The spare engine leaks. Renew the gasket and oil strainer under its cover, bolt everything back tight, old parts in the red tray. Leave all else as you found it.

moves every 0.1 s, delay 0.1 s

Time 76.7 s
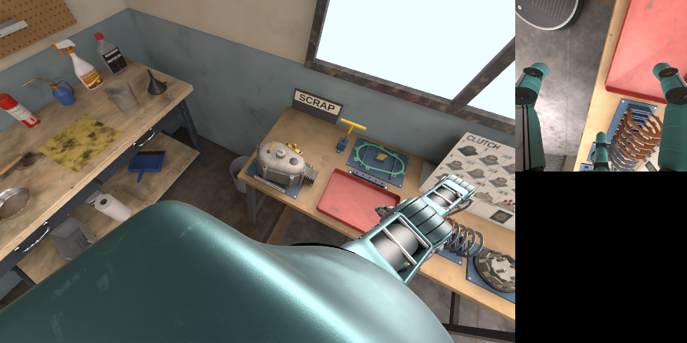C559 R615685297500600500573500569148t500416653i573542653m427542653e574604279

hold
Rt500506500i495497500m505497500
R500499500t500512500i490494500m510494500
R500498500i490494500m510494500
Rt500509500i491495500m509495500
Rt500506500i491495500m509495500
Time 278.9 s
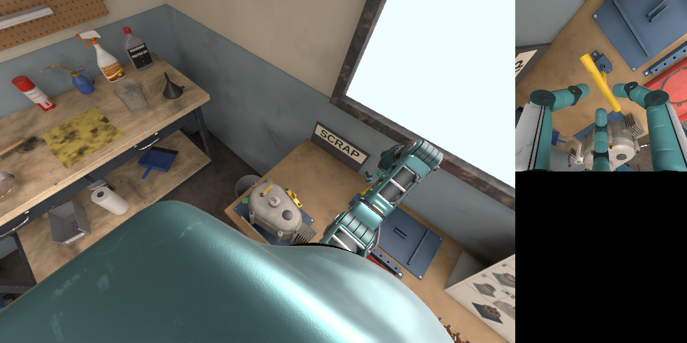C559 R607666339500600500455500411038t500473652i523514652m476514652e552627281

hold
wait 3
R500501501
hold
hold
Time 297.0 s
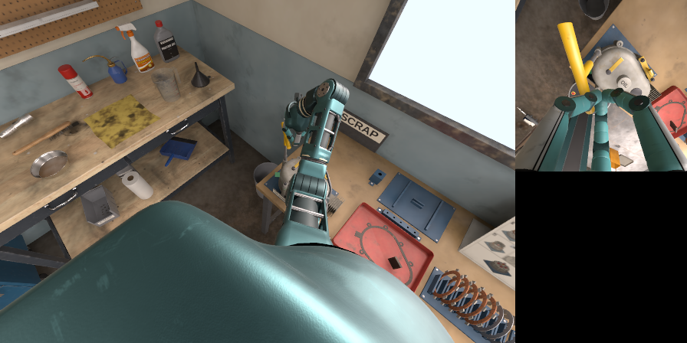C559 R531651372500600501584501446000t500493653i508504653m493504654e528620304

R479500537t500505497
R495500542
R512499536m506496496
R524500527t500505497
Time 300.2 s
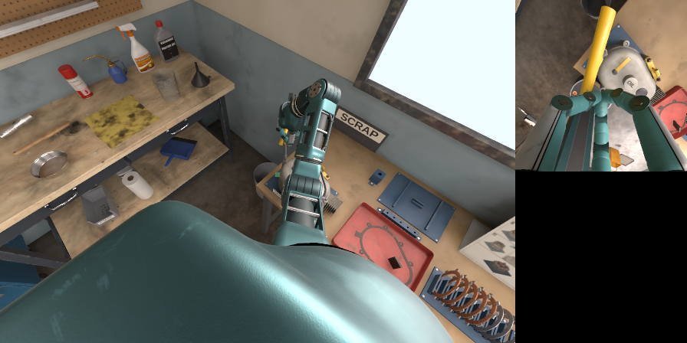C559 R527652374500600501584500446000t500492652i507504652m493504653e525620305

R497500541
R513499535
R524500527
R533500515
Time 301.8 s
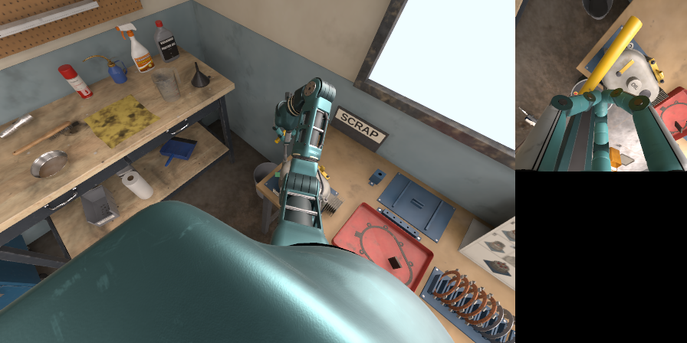C559 R524652376500600501584500446000t500492652i507504652m493504653e524619307

R509500537
R521500530
R531499519
R539499507
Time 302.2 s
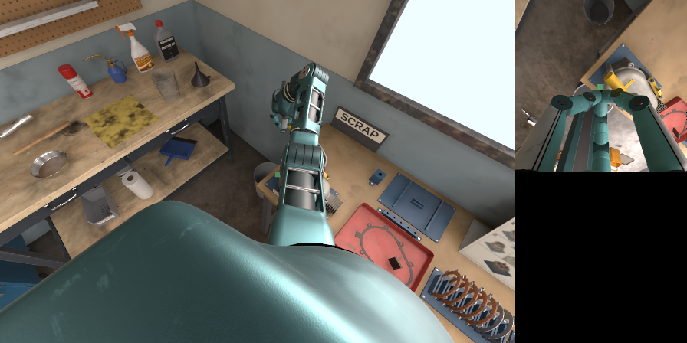C559 R525652390500600500584500446000t500492652i507504652m493504653e526602317

R539500494
R531500485
R519501485
R509501491
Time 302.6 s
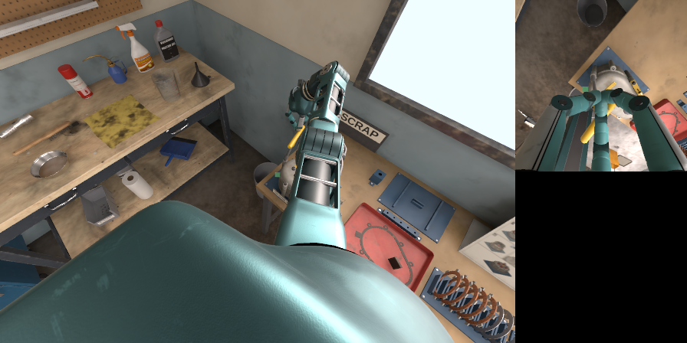C559 R539652390500600501584500446000t500492652i507504652m493504652e533596317

hold
hold
R502501498
R504501493
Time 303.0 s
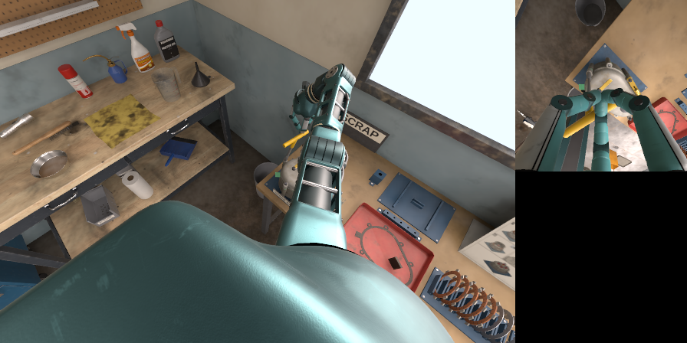C559 R542652388500600501584500446000t500492652i507504652m494504652e535599316

R505500488t500503498
R504493491
R499485498t500502498m502499498
R485485500499497500500t500491501i505503501m493504502
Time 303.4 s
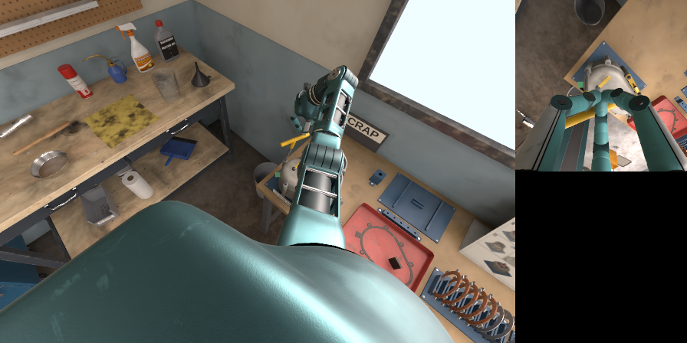C559 R543651385500600501584500446000t500492652i507504652m494504652e535603313

R470491499500494500500t500471502i522512502m475514503
R461496499500493500500t500465501i532518501m464521501
R462497499500493500500t500467499i529517499
R475497499i518511499
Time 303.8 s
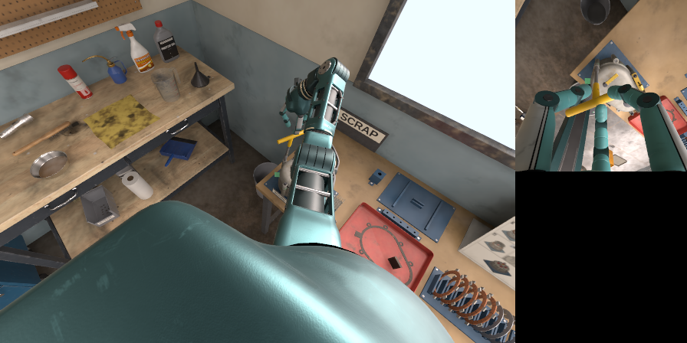C559 R533647385500600501588500452040t500469654i523513654m475514655e529604315

R491499499500498500500t500492499m493504498
hold
Rt500501501m501500500
Rt500501500
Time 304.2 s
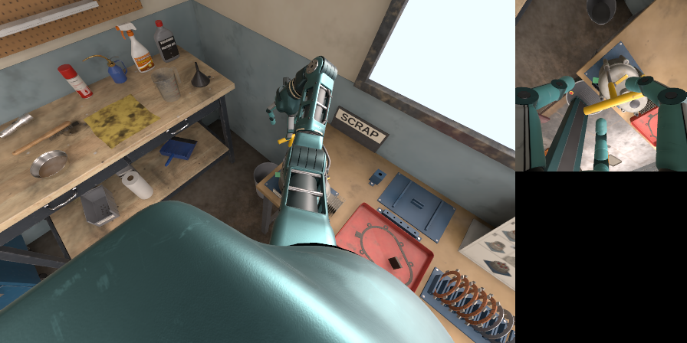C559 R526646385501600501590500455080t500451652i540523653m457525653e527606315

Rt500501500m501499500
R501500498499504500500t500501500
R504502493499510501500
R506507492499512501500t500501500m501500500
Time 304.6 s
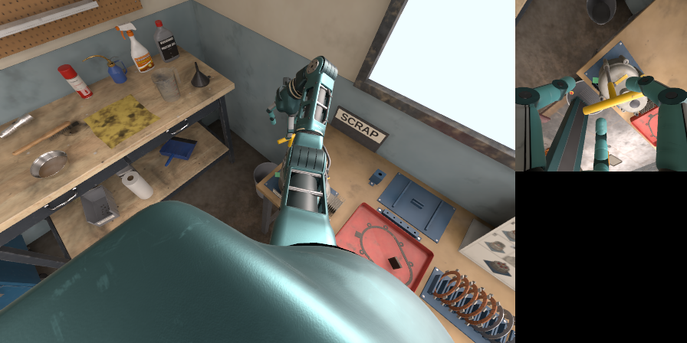C559 R527646385500600500589500454079t500452652i540523653m458524653e527606315

R504515495
R502519498
R500520500
R498514505500506499500
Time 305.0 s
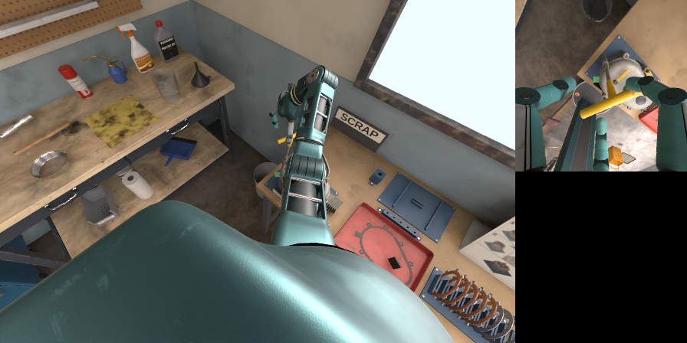C559 R528651383499600499583500445078t500453652i540523653m459524653e526611312

R497507512500516500500
R498501514501524500500
R501499510501527500500
R504500505500527500500
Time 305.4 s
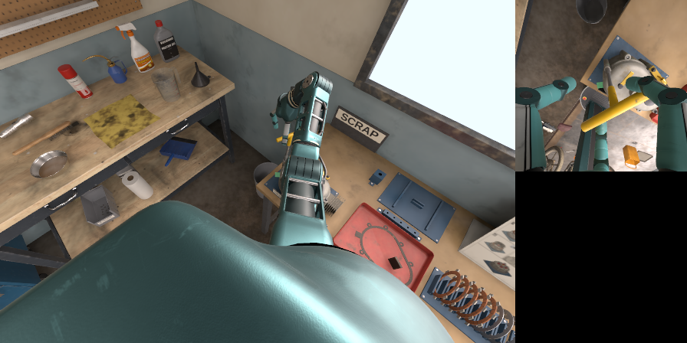C559 R528655386499600499571500429078t500453652i540523653m459524653e525611311

R505500502500527500500
R505500502500527500500
R504500502500527499500m502499499
R504500501500528499500m503498499
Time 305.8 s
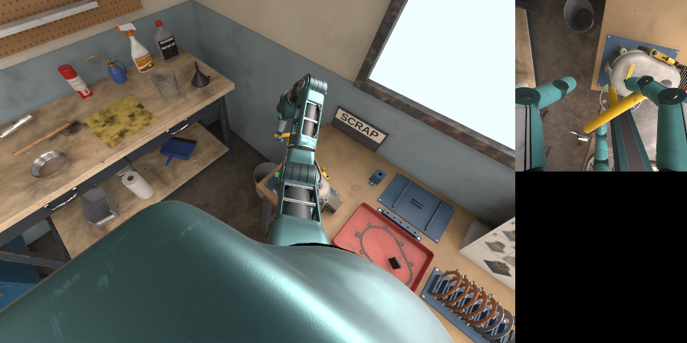C559 R529655388499600500539500408078t500453652i540523653m457525653e523615310

R505500500500528500500i502501499
R504499500501522500500m504497499
R501499500501512500500m505497499
Ri503502500
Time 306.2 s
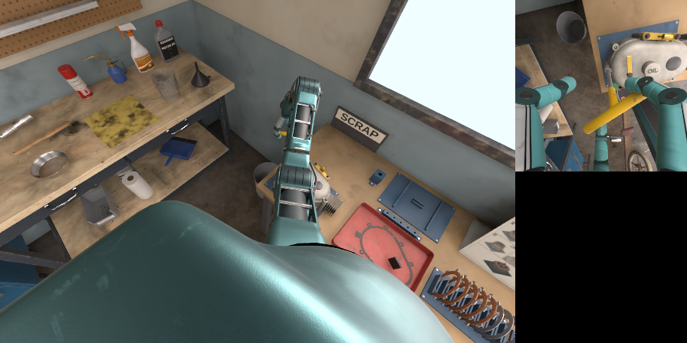C559 R532655388500600500505500400078t500453652i539523652m456525652e521617308

Rm506497499
Ri503502501
R498499499499494500500t500498500i506504501m504498500
R496499499499481500500
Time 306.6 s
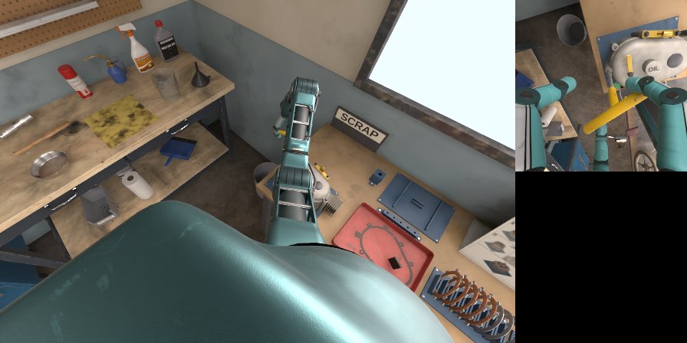C559 R531655388500600500503500400078t500453652i540523652m458524652e520617308

R495496499500476500500i506503500
R496491499500480501500i502501500m501500500
R498484499500488501500i499499500m498501500
R500479500i497498500m497502500
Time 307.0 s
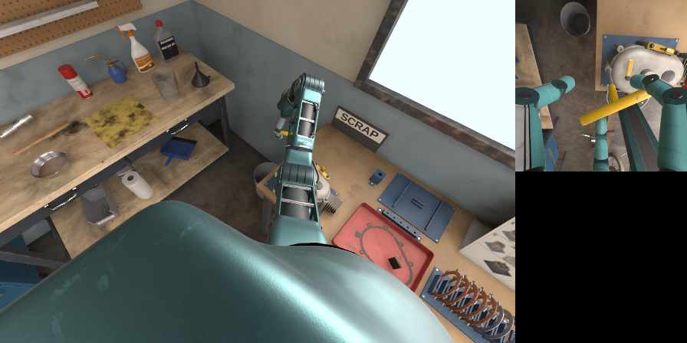C559 R529652388500600500532500405082t500451652i546526653m460523652e522615310

R501482497500491500500t500502500i496498500m499501500
R503490492500479500500i498499500m503498500
R504497487500470500500t500509499i490494498m512493498
R505500486500467500500t500502500i497498500m503498500
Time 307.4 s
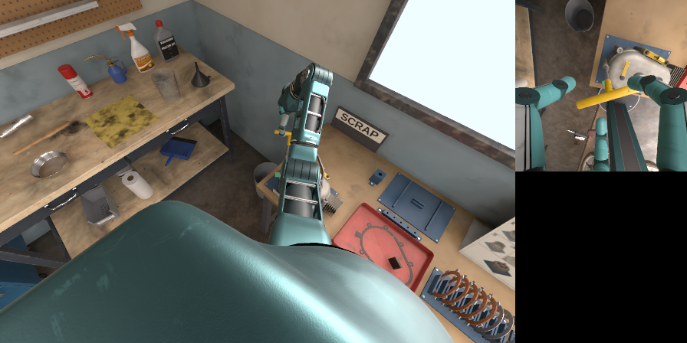C559 R530646386500600500551500414079t500452652i543525653m460523652e524613311

R506501486500466500500t500499500i499500500m497502500
R505500487499466501500
R505500487499466501500
R504500487500466500500
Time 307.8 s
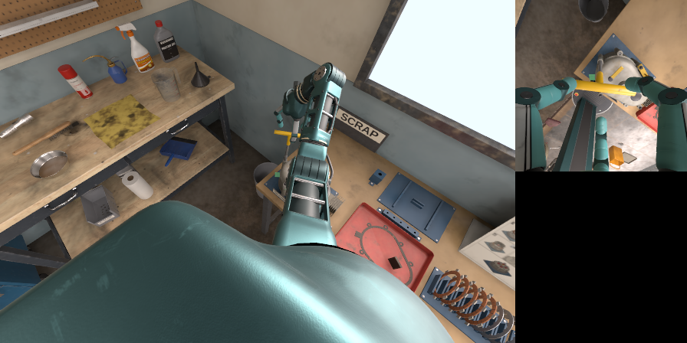C559 R532647380500600500586500448076t500453652i540523652m460523652e528611311

R504505489500474500500
R502512495500487500500
R500518499
R499520500
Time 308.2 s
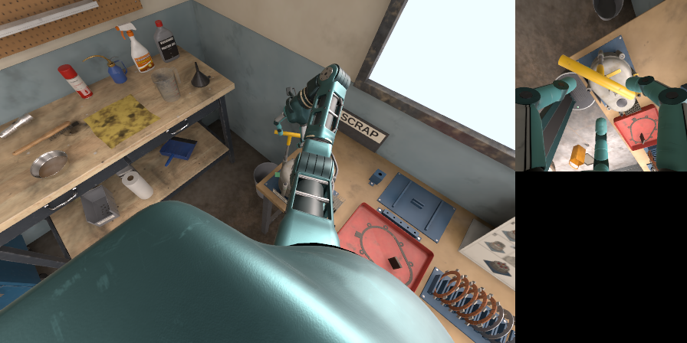C559 R533650377500600500597500476077t500453652i540523652m459524652e531608312

R498515500499506500500
R497507500500517500500
R495502499500526500500
R494500499500529500500
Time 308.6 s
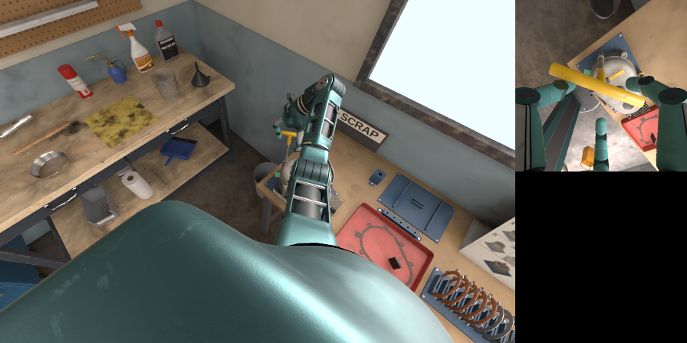C559 R532655377500600500592500462077t500453652i540523652m459524652e530612310

R494499500500529500500
R495499501500530500500
R495500503500530500500i496498500
R495500503500530499500t500497501i495497500
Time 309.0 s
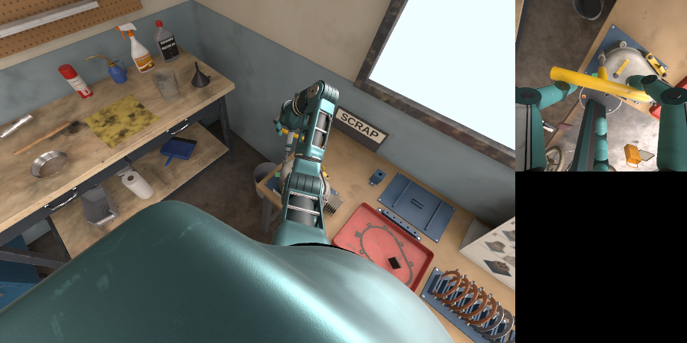C559 R530655377499600499570500428079t500455652i544526653m459524652e526619305

R496500503500531499500t500496501i494497499
R496500503500531500500t500495501i493496499
R497500504500531500500t500494501i492495499
R497500505500531499500t500493501i491495499
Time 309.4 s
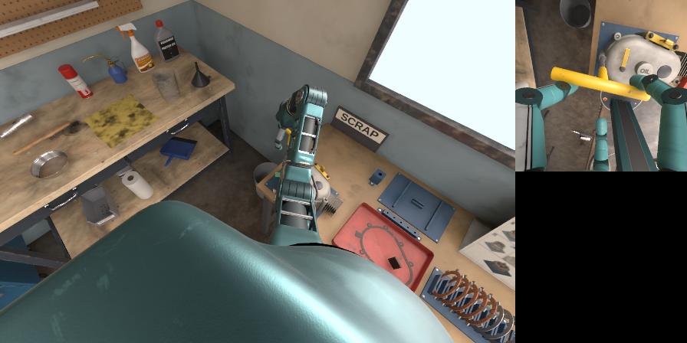C559 R528655378499600500535500406079t500456652i545526653m459524652e522623303

R498500504500525499500i490494499
R500500502500515500500t500492501i489494499
Ri488493498
Rt500491500
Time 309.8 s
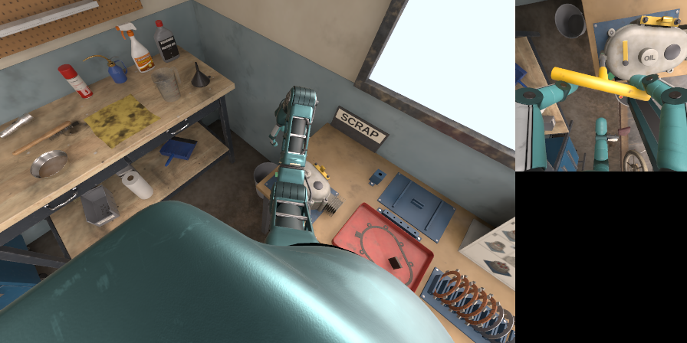C559 R527655379499600501510501401079t500456653i545526653m459524652e519625302

Rt500491500i487493498
R503500499499496499500t500488500i489494499m498501501
R504499497499483499500t500487500
R505496497500477500500
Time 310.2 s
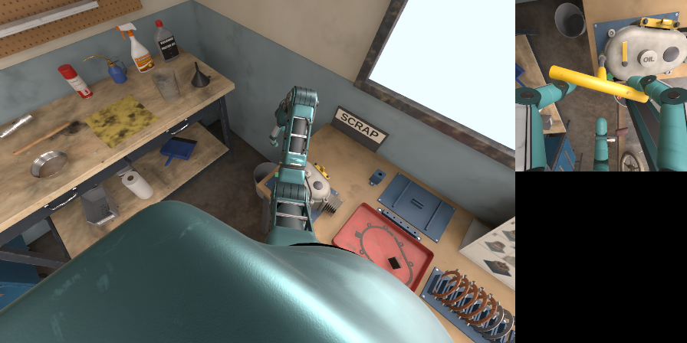C559 R527655379500600500517500401080t500451653i541524652m458524652e519625302

R504490497500480501500
R502484498499488500500t500497500i494497499m502499500
R500479499499495500500t500508499i498499499m509495498
R500482502500490499500t500521498i485491495m522487494
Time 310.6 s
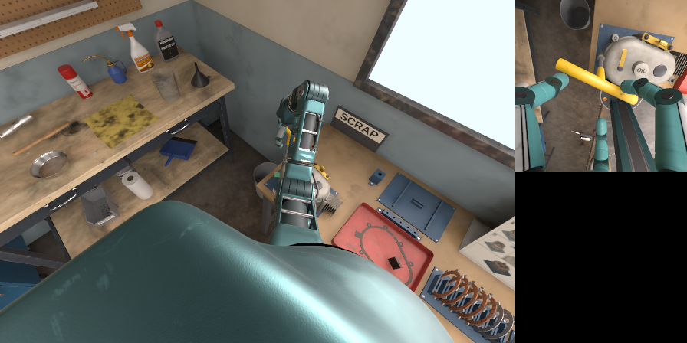C559 R528650378500600500540500408080t500442653i533519651m458524653e522622303

R504490506501477498500t500502500i508505501m500500499
R507497510501467497500t500500501m494504501
R509499512502463496500t500501501i511506503m491505503
R508499512502462496500t500503500i507504501m494503501
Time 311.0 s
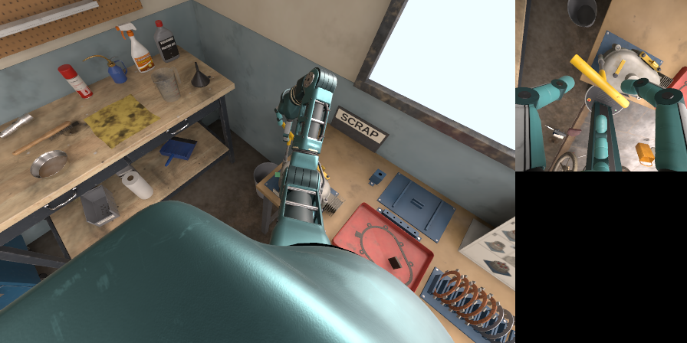C559 R530646381503600502569499427074t500450653i537521652m463522652e525617308

R507499511502463497500
R507499510502463497500
R508499510502463496500
R507503509502470497500
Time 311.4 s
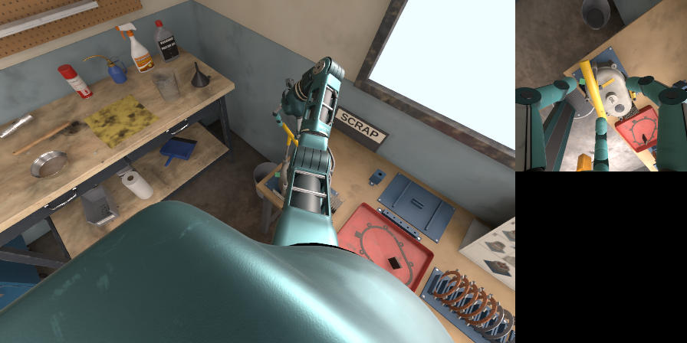C559 R533646385506600507596496473077t500453652i541523653m460523652e529606314

R504512505
R501519501501496499500
R500520500
R500515499500506500500
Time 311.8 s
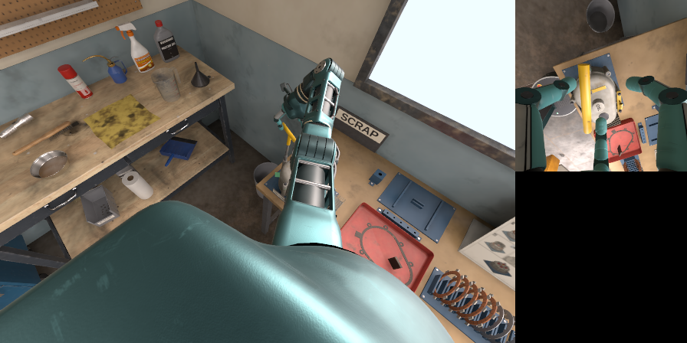C559 R535651387507599510600494493077t500453652i541524653m459523652e530599317

R502507498500518500500
R504501497500527500500
R504500495500530500500
R503500495500530500500
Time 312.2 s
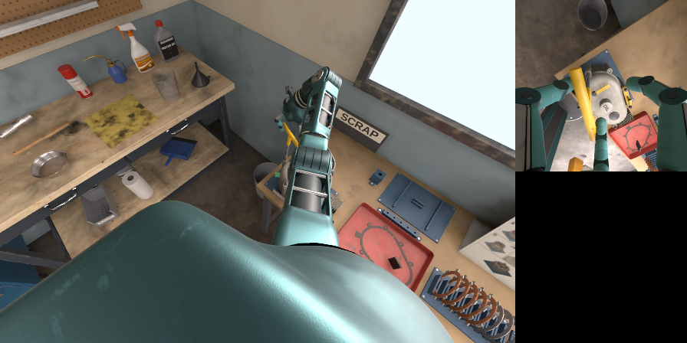C559 R536654386509599507594494467078t500452653i541524653m460523652e529605314

R502500495500530500500
R501500496501532500500t500506500m496503501
R500500497501533500500t500508500m494503501
R499500497500534500500t500510500m493504501
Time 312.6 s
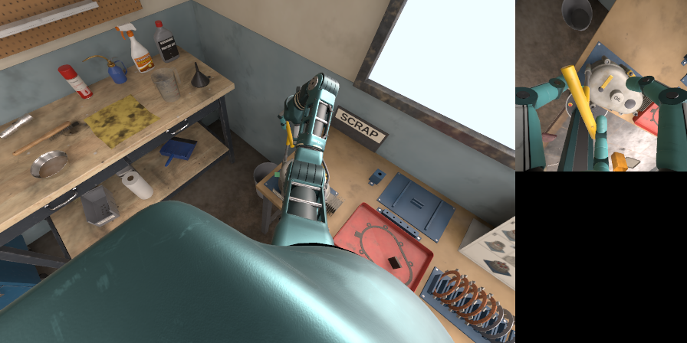C559 R537654384511599503574494433078t500447653i541524653m464521652e527614310

R499500497500534500500t500511499
R499500497501534499500t500512499m492505500
R498500496501535499500t500513499m491505500
R498500497501535499500t500514498
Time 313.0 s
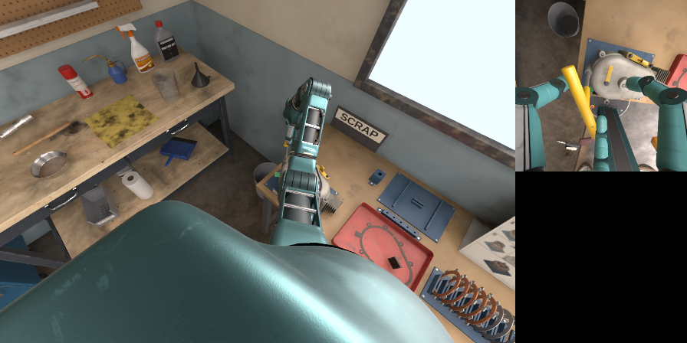C559 R537654381511599498541494409078t500448653i541524653m463522652e524619307

R497500497500536499500m490506500
R497500499500530499500t500515498
Rt500516498m489506500
R499500502t500516498
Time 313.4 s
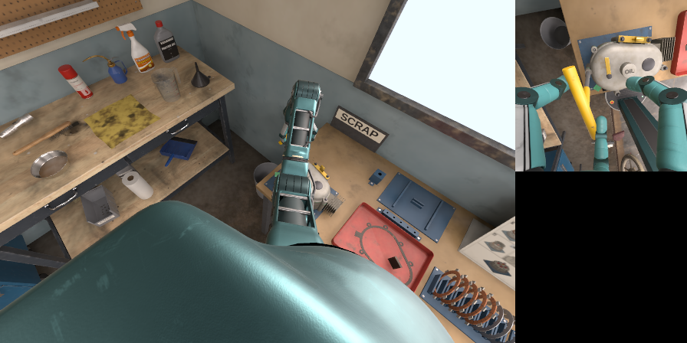C559 R536654380510599494506494400078t500449653i541524653m462522652e520621306

Rt500517498m489507500
Rt500518498m488507500
R500500503500500500500t500515498i502501500m485508500
R501500505500487500500
R501497505500481500500m486508499
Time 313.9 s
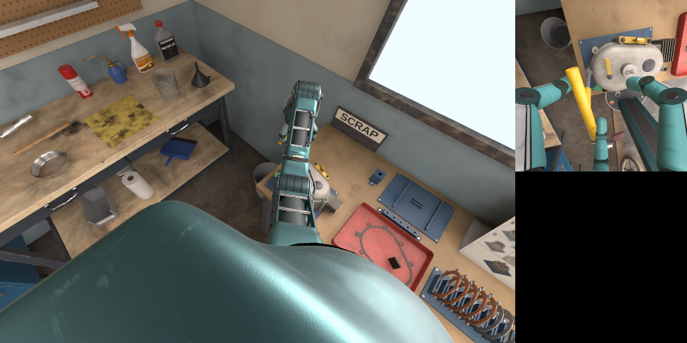C559 R537654380510599495511494401078t500453653i541524653m458524653e520621305

R501490503500484499500t500508498
R500483501501490499500t500503499m495503499
R500478500501496500500t500499500m500500499
R498482500500491501500t500494501i498499500m510494501
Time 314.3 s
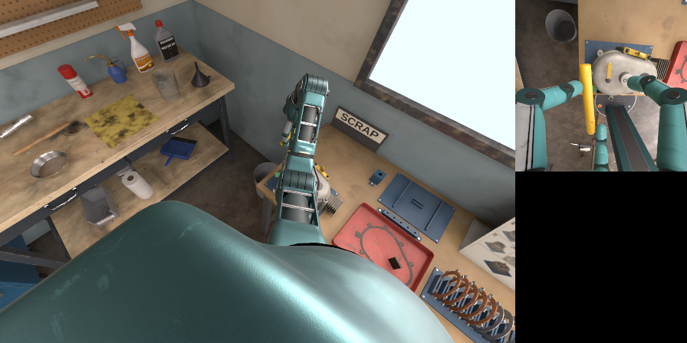C559 R537650381512599498533494406082t500463651i542524653m446531652e523619307

R493491501498477503500t500492502m512493501
R489499502498466504500t500493501m511494501
R487501502498462504500t500495501
R487500502498461504500
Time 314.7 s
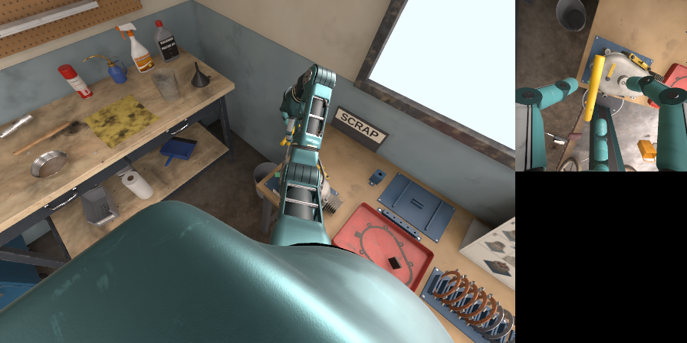C559 R534646382509600500563494423078t500455652i541524653m457525653e525615309

R487500502498461505500
R487500502499462505500
R487501502499462505500
R489505502499469504500
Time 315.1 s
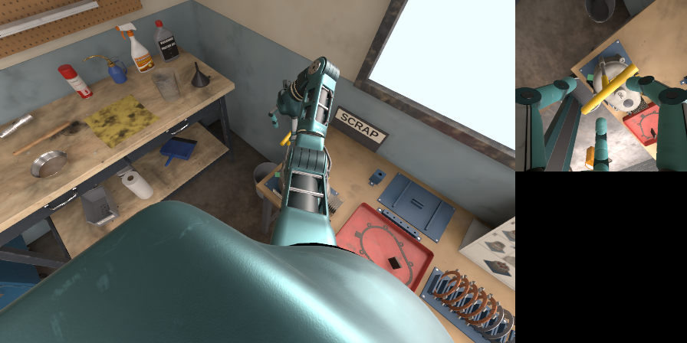C559 R528646383502600501595498468077t500453653i541524653m459524653e527606314

R494513501499484502500
R498519500
R501520500
R501514501500507500500
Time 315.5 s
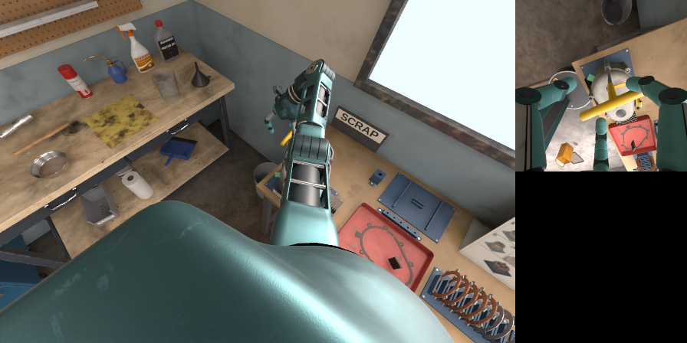C559 R526652383500600499599500489077t500453653i541524653m459524653e527599318

R502507503500518500500
R502502505500526500500
R502500505500529500500
R502499505500529499500
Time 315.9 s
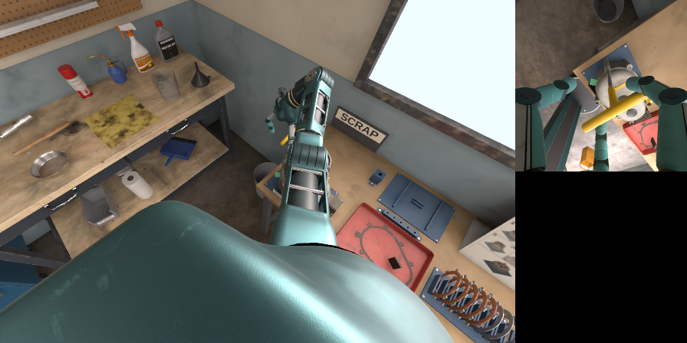C559 R526655385499600499593500463078t500453653i540523653m458524653e527604315

R503500504500530499500
R503500502500525500500i505503500m508496499
R501500497500516501500i509505501m512493499
Ri511506501m515492499
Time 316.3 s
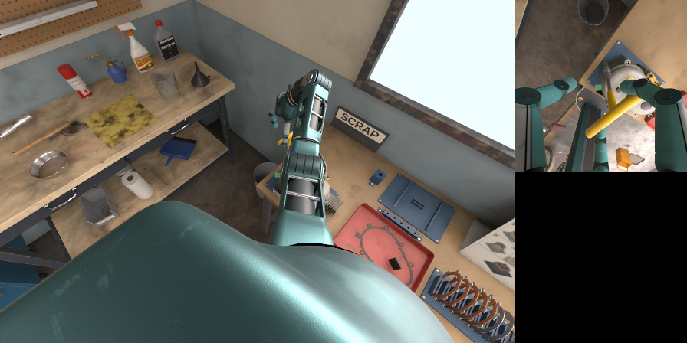C559 R527655387501600500578500437079t500453653i533519652m449529653e525609312

Ri513507501m517490499
Ri514508501m518489498
R501500497499514501500i514508501m519489498
R503500499499525501500i515509501m520488498
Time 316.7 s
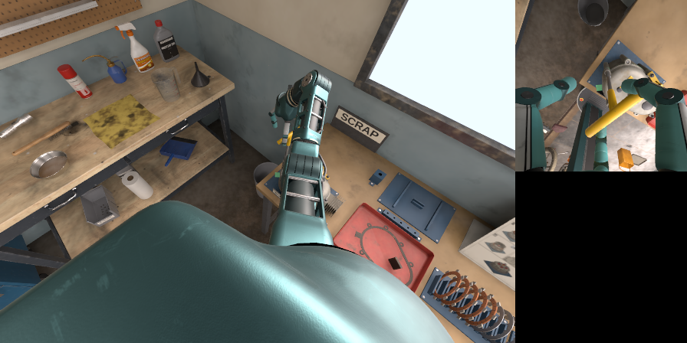C559 R527655387500600501577500437079t500453653i535520652m451528653e525610312

R503500499499528501500i515509500m521488497
R502500498499520501500i516509500m522487497
Ri520511500m527484496
R499500495499513501500i522513500m530483495
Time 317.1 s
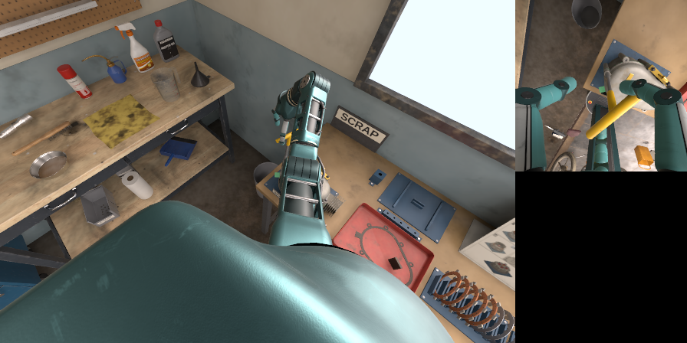C559 R528655387500600501566500425080t500453653i532519652m448530652e524612310

Ri524514500m532481494
R498500494499504501500t500497500i528516499m531482494
R496500491498488501500i529517499m532481494
R496496491499481501500i529517498m531482493
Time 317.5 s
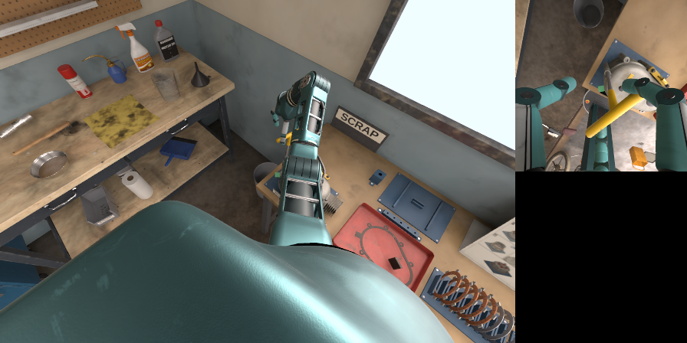C559 R527655387500600500573500431080t500452653i538522652m454526652e525611311

R499489496500485501500
R502481500500493501500m518490494
R503473502500499500500i505503498m513492495
R505477499500507500500t500506500i496498500m503498500
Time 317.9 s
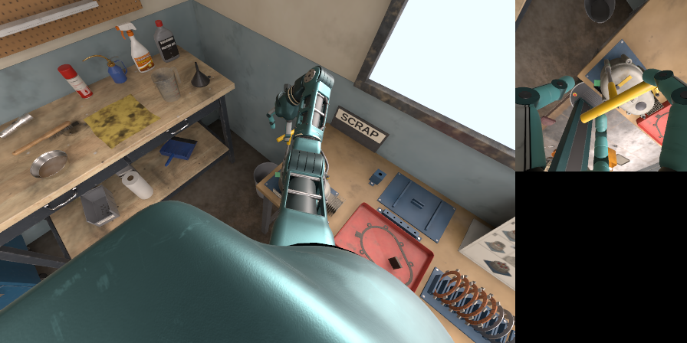C559 R527651385500600500586500450086t500450653i562536651m472516650e526608313

R508490494500517500500t500511500i487492502m492505504
R512498491500524500500t500512500i485492502m488507505
R514500490500526500500t500512500i487492502
R512499492500521500500t500513500i489493501
